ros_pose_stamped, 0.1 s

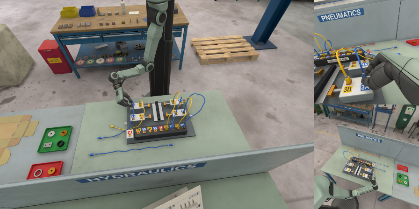R 569 -146 94, 9 69 -72, 100 -9 4, 0, tips 20 43 148, 22 69 150, 8 54 76, -14 52 67. Base. Camera 1271 172 1033, -61 -9 -79, -14 99 -1
pose: {position: {x: 0.5692, y: -0.1461, z: 0.0942}, orientation: {x: -0.679, y: -0.632, z: -0.287, w: 0.240}}
gripper: {position: 0.0000}
thumb: {thumb_x: 0.0200, thumb_y: 0.0435, thumb_z: 0.1481}
index: {index_x: 0.0220, index_y: 0.0691, index_z: 0.1498}
middle: {middle_x: 0.0082, middle_y: 0.0545, middle_z: 0.0756}
ring: {ring_x: -0.0135, ring_y: 0.0517, ring_z: 0.0673}
base: {forward: 0.0000, left: 0.0000, turn_left: 0.000}

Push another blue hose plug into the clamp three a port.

pose: {position: {x: 0.5649, y: -0.1417, z: 0.0791}, orientation: {x: -0.680, y: -0.631, z: -0.281, w: 0.244}}
thumb: {thumb_x: 0.0243, thumb_y: 0.0800, thumb_z: 0.1312}
index: {index_x: 0.0293, index_y: 0.0323, index_z: 0.1300}
middle: {middle_x: 0.0081, middle_y: 0.0545, middle_z: 0.0758}
ring: {ring_x: -0.0136, ring_y: 0.0516, ring_z: 0.0674}
